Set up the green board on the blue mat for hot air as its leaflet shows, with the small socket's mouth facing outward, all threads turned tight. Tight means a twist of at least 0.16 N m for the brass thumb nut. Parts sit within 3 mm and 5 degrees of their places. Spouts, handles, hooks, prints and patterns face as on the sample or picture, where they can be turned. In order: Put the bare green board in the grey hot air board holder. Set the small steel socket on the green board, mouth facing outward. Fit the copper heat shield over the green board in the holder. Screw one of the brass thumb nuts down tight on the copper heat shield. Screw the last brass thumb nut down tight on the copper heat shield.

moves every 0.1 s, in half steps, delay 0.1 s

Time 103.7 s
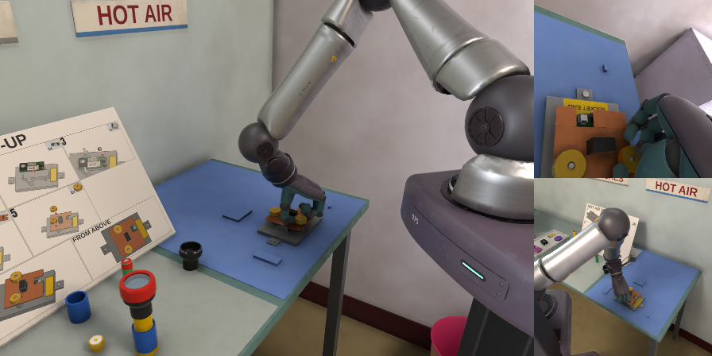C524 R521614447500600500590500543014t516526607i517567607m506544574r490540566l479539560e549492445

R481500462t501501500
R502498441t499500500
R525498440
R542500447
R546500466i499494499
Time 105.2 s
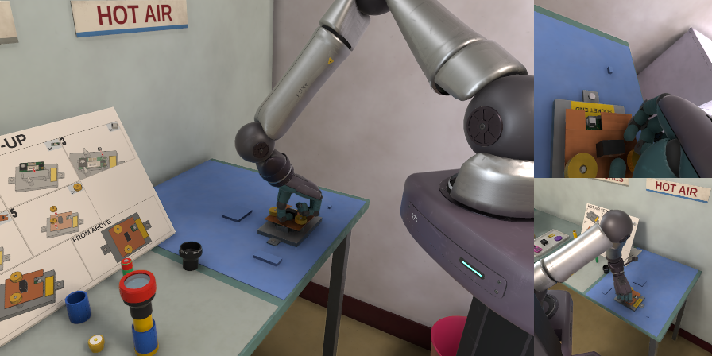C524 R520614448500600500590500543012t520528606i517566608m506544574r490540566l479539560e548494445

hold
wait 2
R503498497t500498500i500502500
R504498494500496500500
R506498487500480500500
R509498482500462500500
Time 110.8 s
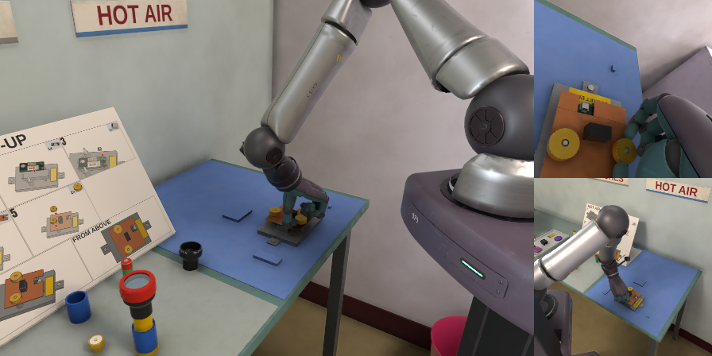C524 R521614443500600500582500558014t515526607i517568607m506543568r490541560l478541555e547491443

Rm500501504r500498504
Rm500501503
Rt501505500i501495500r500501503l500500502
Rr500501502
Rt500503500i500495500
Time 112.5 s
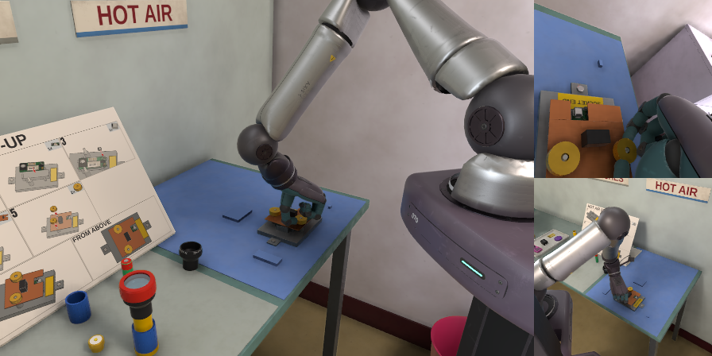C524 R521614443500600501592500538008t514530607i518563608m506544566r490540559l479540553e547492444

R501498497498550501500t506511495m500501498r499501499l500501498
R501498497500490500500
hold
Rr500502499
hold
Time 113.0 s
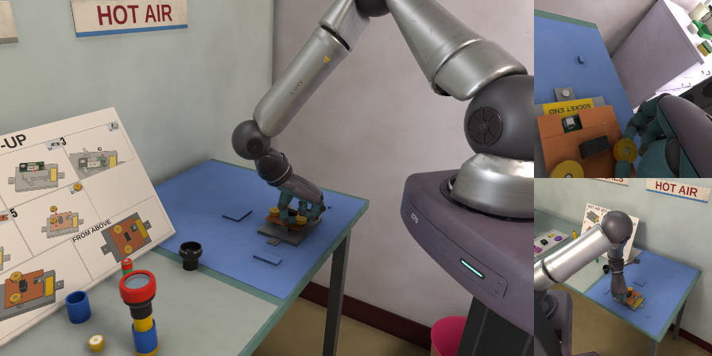C524 R521614443500600500597500522009t514530607i518563608m506545563r490542557l478541551e548494446

hold
Rt504508497i501492497
Rt501502499i500497499
Rt500499500i500501500r500499500
Rt500496500i500503500
Rt500494500i500505500m500500501r500499501l500500501
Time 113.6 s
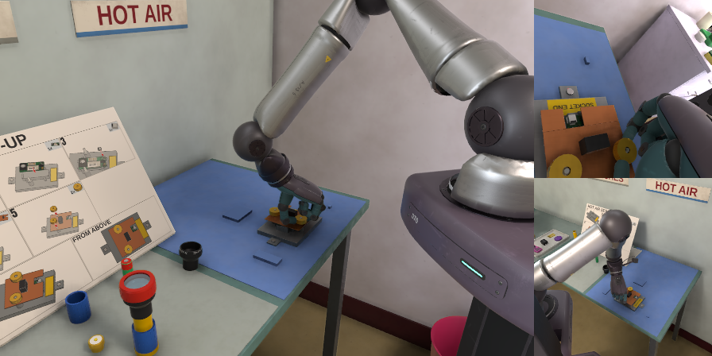C524 R521614443500600500596500526010t514529607i518564608m506545563r490543556l478541551e548494445

R502500499t499487501i498514499m500499505r500498503l500499503
Rt500489501m500500506r500498506
Rt501494500i499507500m500500506l501498505
Rm500500506l500500504
Rm500499505r500500502l500500503
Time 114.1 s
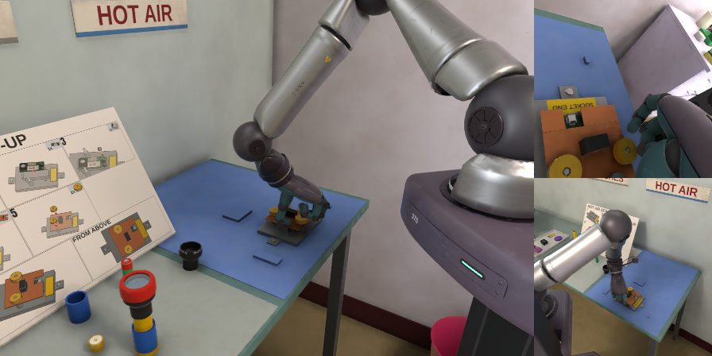C524 R521614443500600500597500526030t514516608i516578607m506544568r490540561l478540554e548494445

Rr500500502
Rt501501500r500500502l501500502
Rr500500502
R502496499r500500502
R502494499l500499501
R501492497
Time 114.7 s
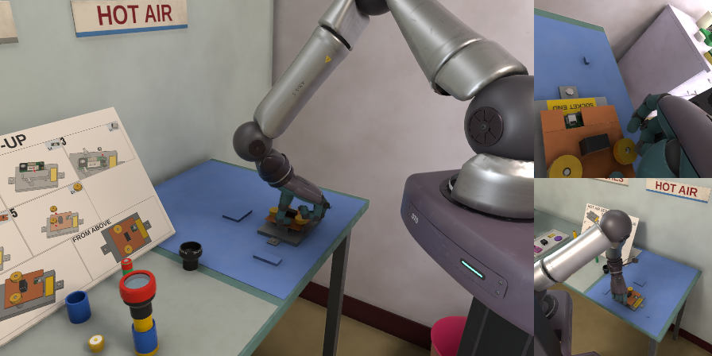C524 R521614444500600500597500526029t516516607i516578608m506543574r490540565l479540559e548494445

R501486497
R501472497
R505456496
R514438491
R525424486
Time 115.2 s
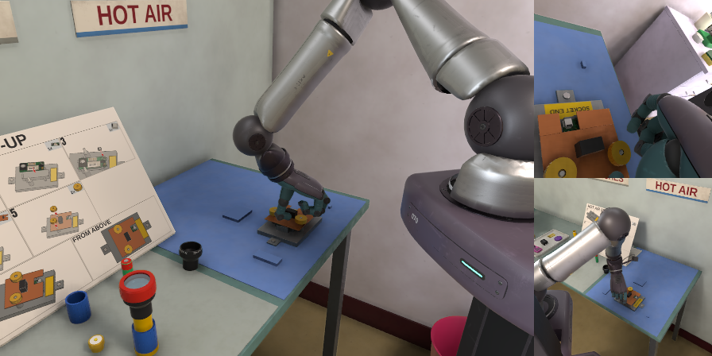C524 R521611443500600500597500526029t516516607i516578608m506543574r490540566l478539560e550491444

R537414478
R545412471
R547422470
R544436473e549444463
R532456481
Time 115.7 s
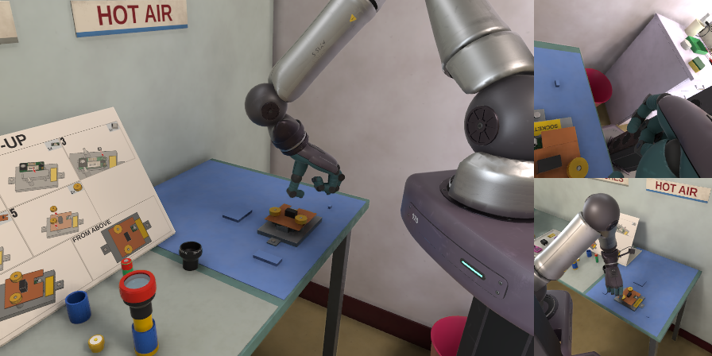C524 R528594439500600501597500526029t516516607i516578608m506543574r490540566l478539560e559476437

R520472489
hold
hold
R501498497
hold
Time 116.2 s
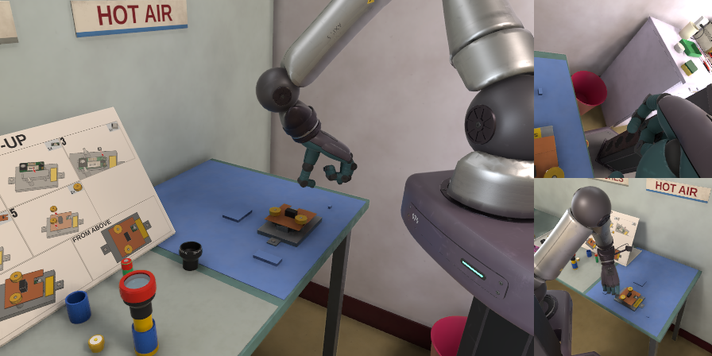C524 R532588437500600501597500526029t516516607i516578608m506543574r490540566l478539560e564471433

hold
hold
hold
hold
hold
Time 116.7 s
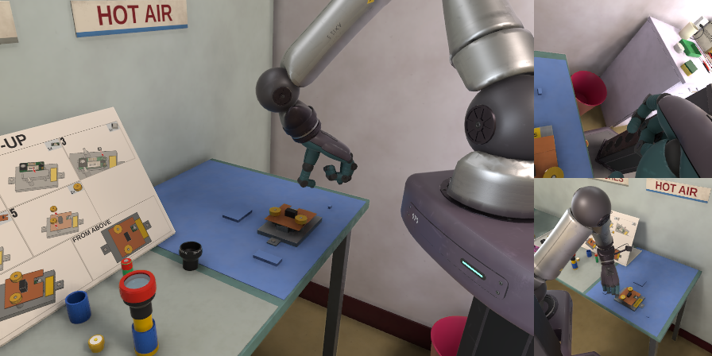C524 R532588437500600500597500526029t516516607i516578608m506543574r490540566l478539560e564471433

hold
hold
hold
hold
hold
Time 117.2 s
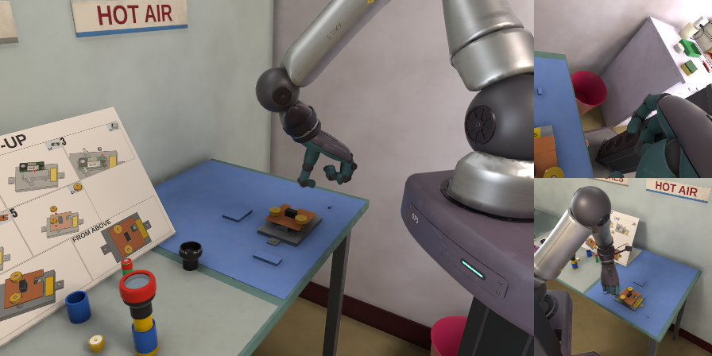C524 R532588437500600500597500526029t516516607i516578608m506543574r490540566l478539560e564471433

done
